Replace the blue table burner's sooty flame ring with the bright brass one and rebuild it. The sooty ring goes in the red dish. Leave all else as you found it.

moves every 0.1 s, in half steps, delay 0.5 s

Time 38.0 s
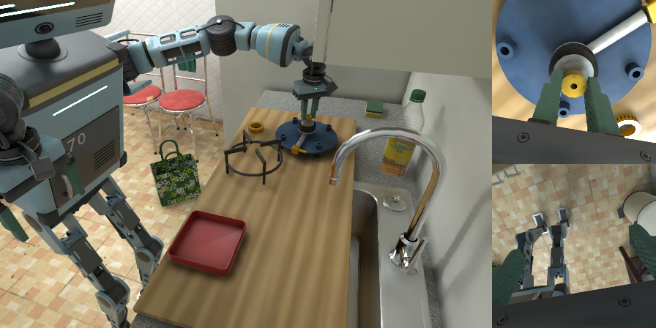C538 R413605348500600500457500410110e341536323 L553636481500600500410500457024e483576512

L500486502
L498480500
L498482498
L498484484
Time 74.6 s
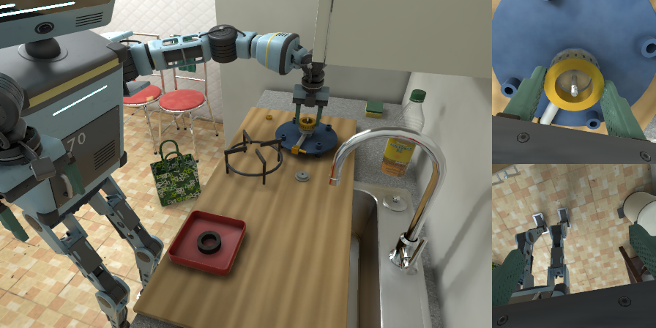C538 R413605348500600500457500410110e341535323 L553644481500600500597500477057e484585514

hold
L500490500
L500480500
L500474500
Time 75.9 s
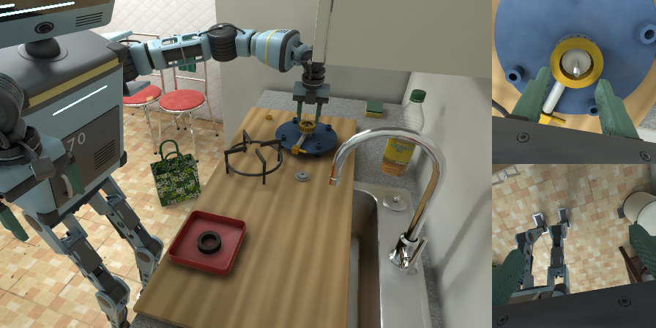C538 R413605348500600500457500410110e341535323 L552637474500600500597500477048e484582511

L479526404
L482532412
L487542437
L493548461
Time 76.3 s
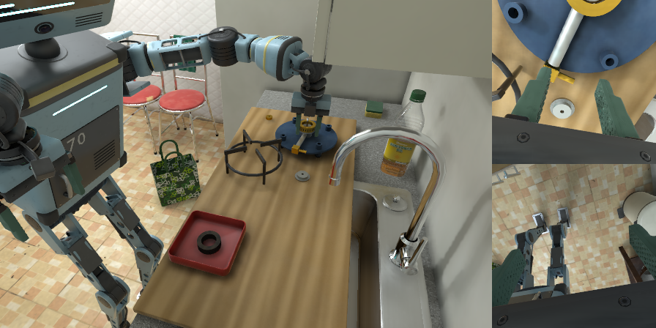C538 R413605348500600500457500410110e341535323 L547639450500600500597500477048e485583499

L498548484
L499542496
L500524502
hold
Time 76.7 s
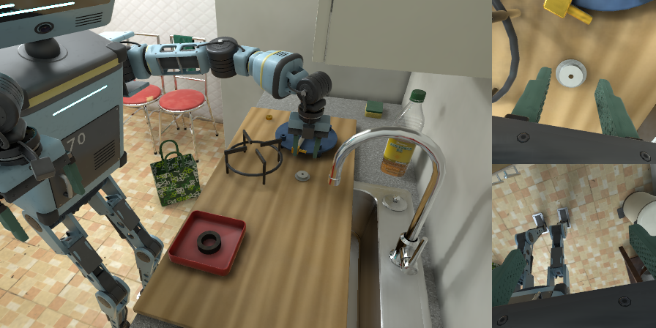C538 R413605347500600500457500410110e341535323 L543647434500600500597500477048e485587484

hold
hold
L500510500
L500520500
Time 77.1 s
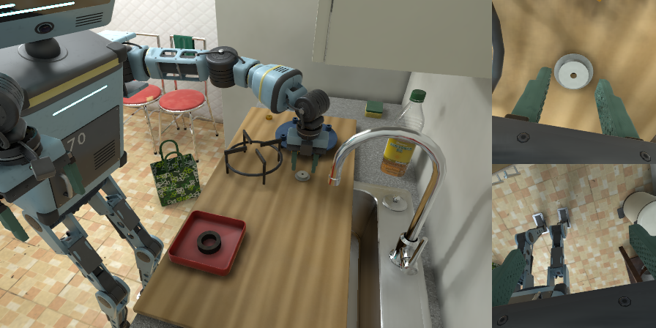C538 R413605348500600500457500410110e341535323 L543654432500600500597500477048e485592482

L500522500500502500500
L500516500500504500460
L498508500500502500460
L500502500500498500461e500494498
L500500500500496500500
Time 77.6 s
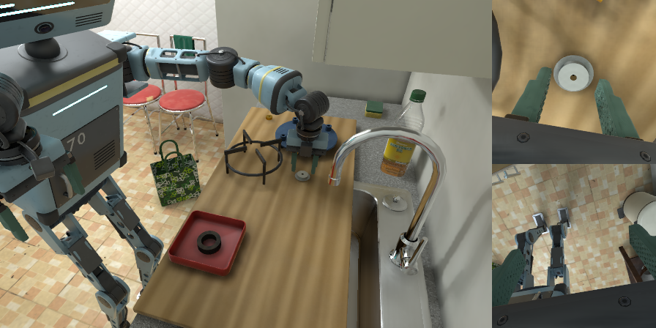C538 R413605348500600500457500410110e341535323 L543656433500600500597500477048e485593482

hold
hold
hold
hold
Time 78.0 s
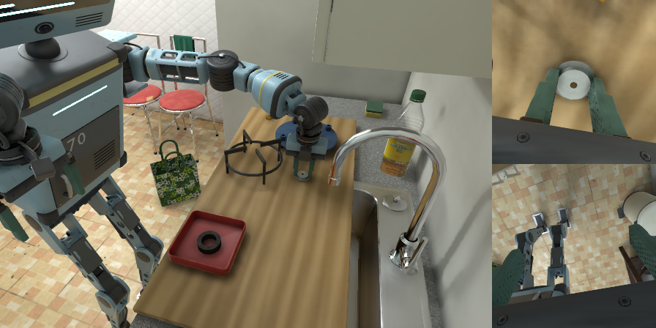C538 R413605348500600500457500410110e341535323 L543659433500600500597500476031e485593482

hold
L500488500
L500474500
L502458500
L502446502
L502438512
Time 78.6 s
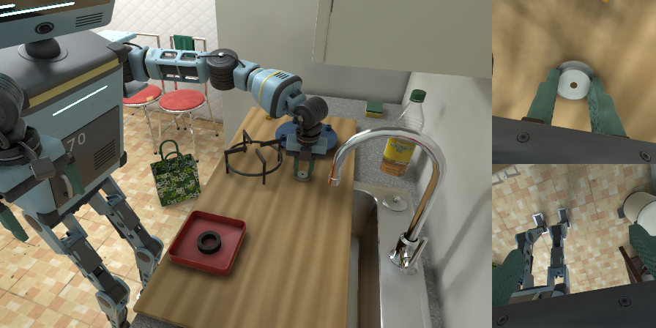C538 R413605348500600500457500410110e341536323 L543658433500600500597500477031e485593482

L506438527
L512444555
L517452580
L521460596
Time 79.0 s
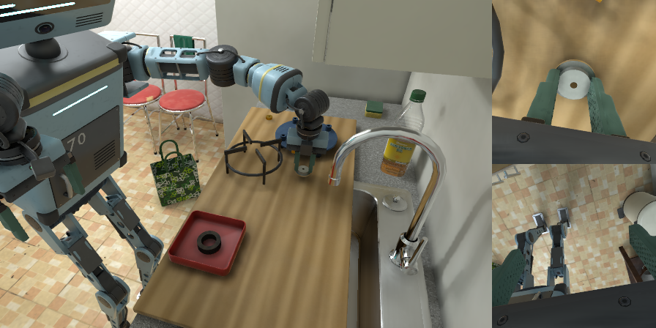C538 R413605348500600500457500410110e341536323 L543650433500600500597500477031e485589483

L522468598
L521474596
L519480596
L519488596
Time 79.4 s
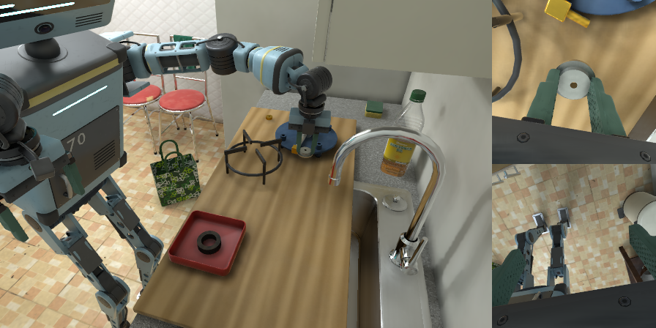C538 R413605348500600500457500410110e341536323 L546638444500600500597500477031e485582492

L518494588
L515498565
L509502539
L502508518
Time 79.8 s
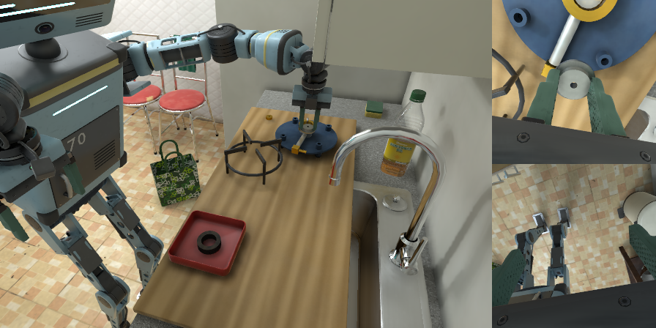C538 R413605348500600500457500410110e341536323 L550632465500600500597500477031e485580506

L501510506
hold
hold
L500500498
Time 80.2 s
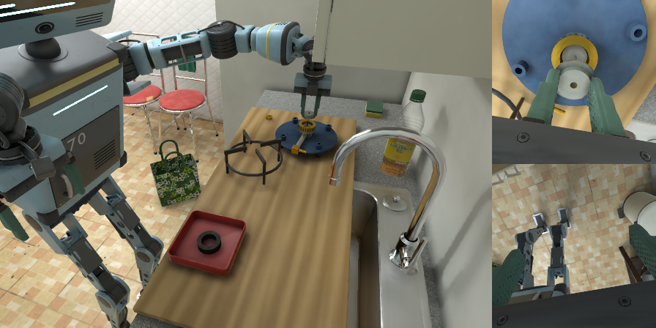C538 R413605348500600500457500410110e341536323 L554632480500600500597500477031e484580513

hold
hold
L498502500
L498504500
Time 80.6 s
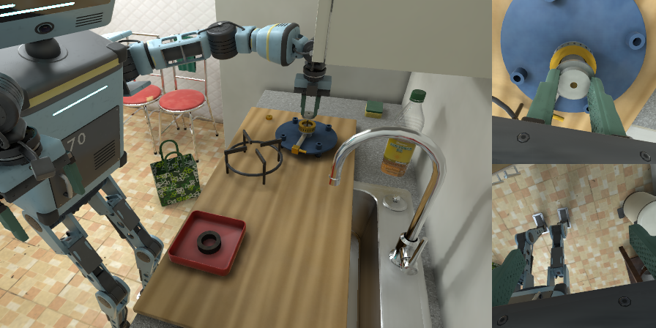C538 R413605348500600500457500410110e341536323 L554633481500600500597500477031e484581513

L498506500
L498510498
L500512500
L500510500
L500510500
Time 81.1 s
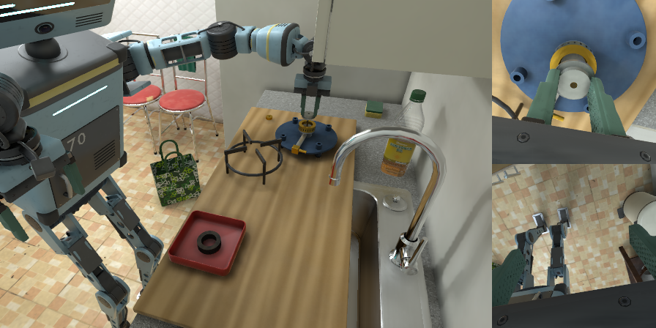C538 R413605348500600500457500410110e341536323 L554633481500600500597500477031e484581514

L500510500
L500512500
L500510500
L500514500
